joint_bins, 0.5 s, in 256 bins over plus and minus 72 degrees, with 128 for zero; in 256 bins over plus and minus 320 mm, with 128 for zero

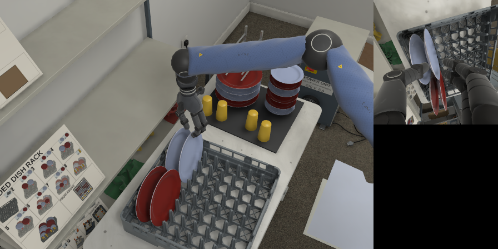R joints 110 16 -124 68 -75 35 -45, 922 -141 1034, -14 3 -99, -99 -6 14, 30, tips 0 -27 176, 15 26 178, -15 26 178. Torso joints 720. Base. Camera 168 545 2219, 50 -43 -75, -67 -74 -1

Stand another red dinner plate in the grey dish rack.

127 132 126 120 130 146 168 54 128 128 128 128 128 128 128 128 128 128 128 128 128
